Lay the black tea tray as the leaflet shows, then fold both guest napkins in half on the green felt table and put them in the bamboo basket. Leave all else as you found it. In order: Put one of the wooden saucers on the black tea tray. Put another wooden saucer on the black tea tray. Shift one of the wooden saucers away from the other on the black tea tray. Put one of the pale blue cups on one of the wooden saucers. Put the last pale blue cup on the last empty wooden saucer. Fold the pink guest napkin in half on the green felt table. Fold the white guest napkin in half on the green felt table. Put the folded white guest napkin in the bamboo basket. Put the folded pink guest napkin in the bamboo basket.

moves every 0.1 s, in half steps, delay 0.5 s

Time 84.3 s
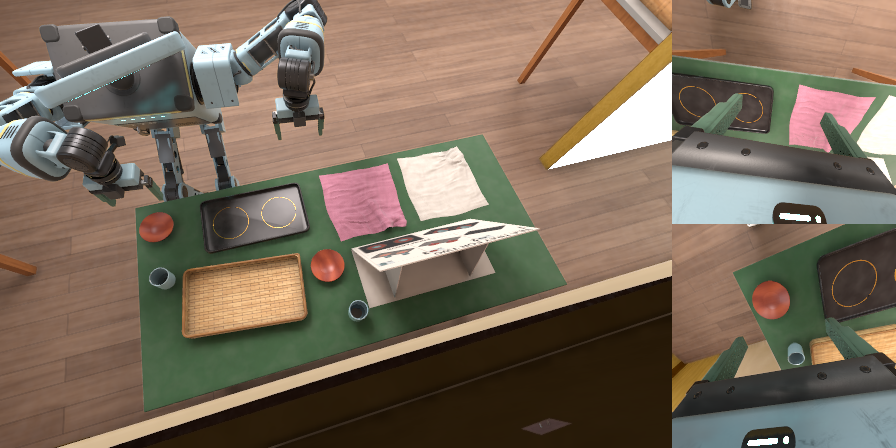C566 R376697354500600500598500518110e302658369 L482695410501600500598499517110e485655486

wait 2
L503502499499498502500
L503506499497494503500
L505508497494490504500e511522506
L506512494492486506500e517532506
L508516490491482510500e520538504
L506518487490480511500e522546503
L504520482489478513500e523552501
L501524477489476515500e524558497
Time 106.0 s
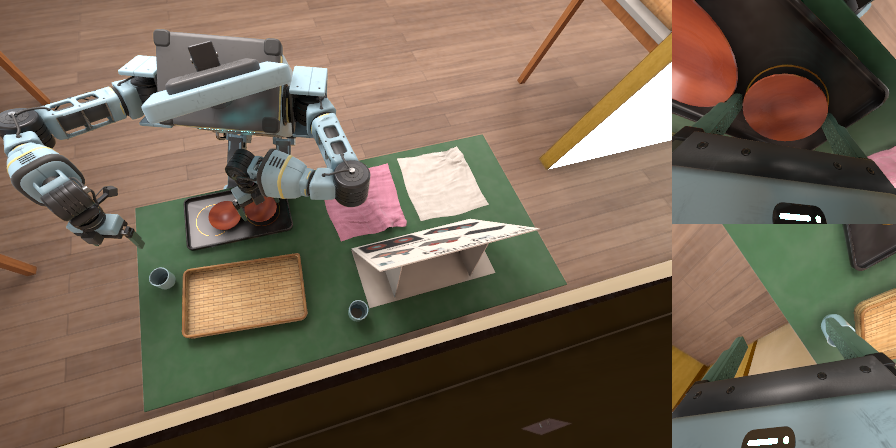C566 R359719331499599490600500495110e306676391 L448743372509599488581500558110e518684363

L403488489500470500500e398478489
L408490491500472500500
L429492493499476502500
L447494493499484502500
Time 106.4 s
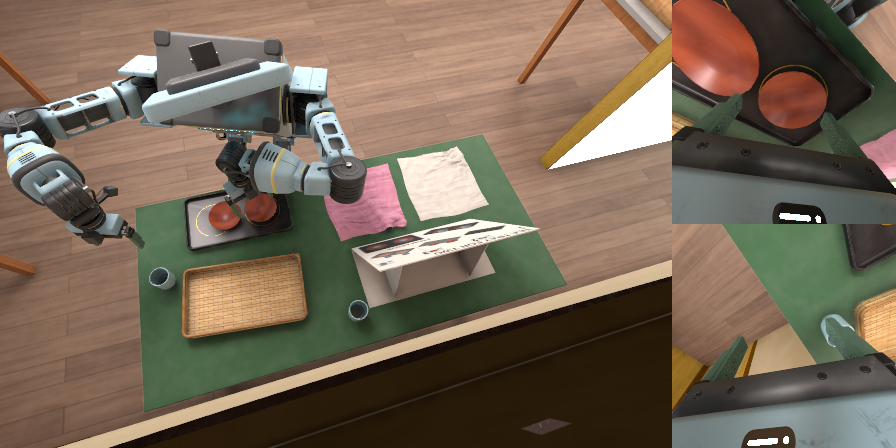C566 R359719331499599490600500495110e306676391 L438734371510599489575500566110e508679361

L468496496499490502500
L482498498500494500500
L492500497
L498500499
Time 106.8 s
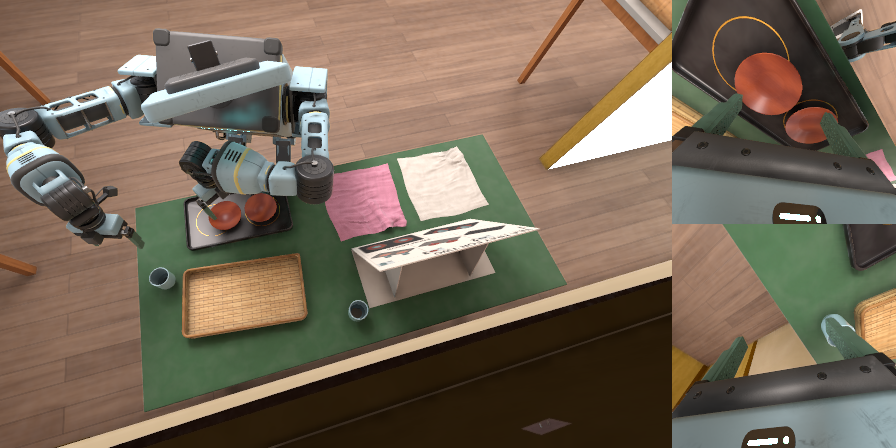C566 R359719331499599490600500495110e306676391 L419732369512599492559499581110e488675360

hold
hold
L501522498
L501544498
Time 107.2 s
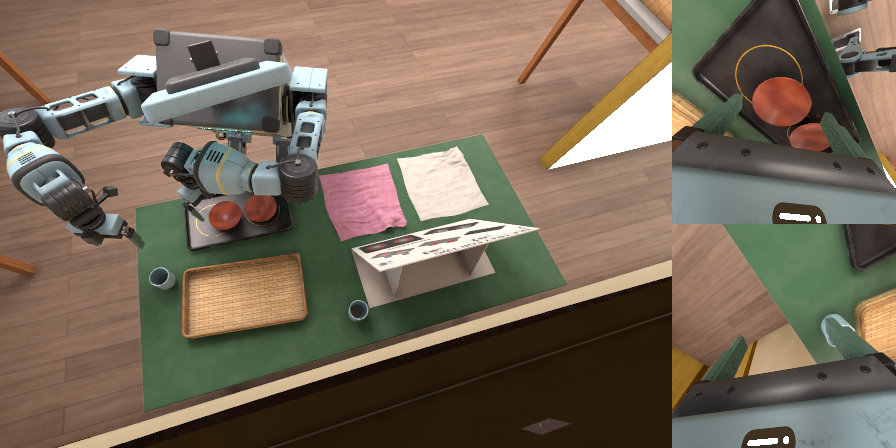C566 R359719331499599490600500495110e306676391 L414731368513599492555499584110e483675360

L503554497
L508550496
L513536492
L519520487
L521512486
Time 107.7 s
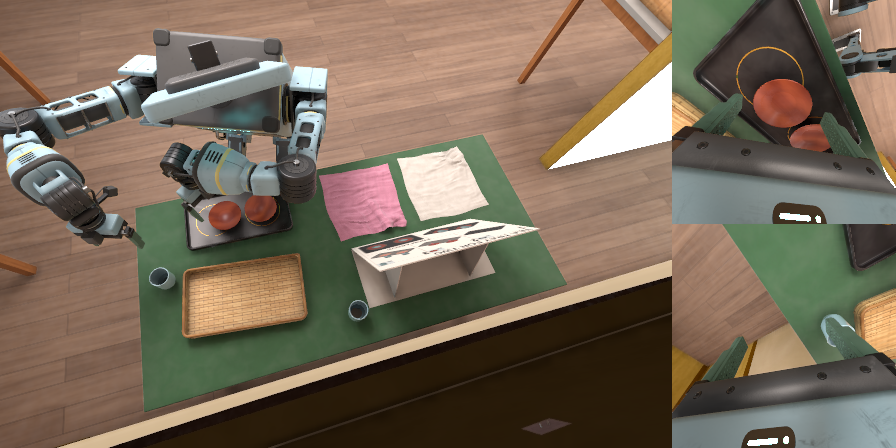C566 R359719331499599490600500495110e306676391 L414734368513599492555499584110e483678359

L519506487
L511502491
hold
L500500500
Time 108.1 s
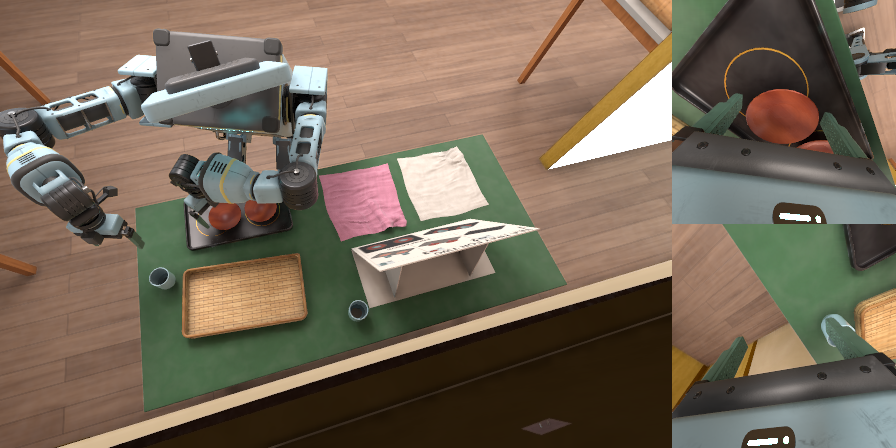C566 R359719331499599490600500495110e306676391 L417744366513599492555499584110e486683358

L500500500500500500472
hold
hold
hold
